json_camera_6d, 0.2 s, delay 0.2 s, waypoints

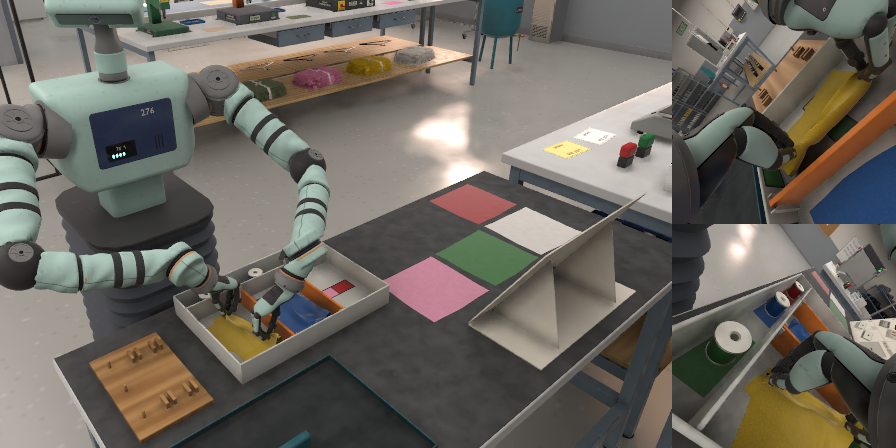R -251 199 1314, 0 87 50, 77 -32 55, 0, tips 13 31 105, 17 41 105, 4 39 104. L -146 232 1220, 0 87 50, 77 -32 56, 0, tips 13 -36 103, 16 -47 104, 4 -46 104. Base. Camera 856, 0 -87 -50
{"right": {"position": [-0.251, 0.199, 1.314], "rotation": [-0.641, -0.381, 0.666, 0.768, -0.321, 0.555], "gripper": 0.000, "thumb": [0.013, 0.031, 0.105], "index": [0.017, 0.041, 0.105], "middle": [0.004, 0.039, 0.104]}, "left": {"position": [-0.146, 0.232, 1.220], "rotation": [-0.643, -0.383, 0.663, 0.766, -0.321, 0.557], "gripper": 0.000, "thumb": [0.013, -0.036, 0.103], "index": [0.016, -0.047, 0.104], "middle": [0.004, -0.046, 0.104]}, "base": [0.000, 0.000, 0.000]}

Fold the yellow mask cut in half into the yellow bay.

{"right": {"position": [-0.251, 0.198, 1.313], "rotation": [-0.640, -0.378, 0.669, 0.769, -0.325, 0.551], "gripper": 0.000, "thumb": [0.015, 0.051, 0.097], "index": [0.016, 0.028, 0.099], "middle": [0.004, 0.034, 0.102]}, "left": {"position": [-0.146, 0.232, 1.219], "rotation": [-0.644, -0.381, 0.664, 0.765, -0.322, 0.558], "gripper": 0.000, "thumb": [0.014, -0.049, 0.097], "index": [0.016, -0.037, 0.100], "middle": [0.004, -0.044, 0.103]}, "base": [0.000, 0.000, 0.000]}
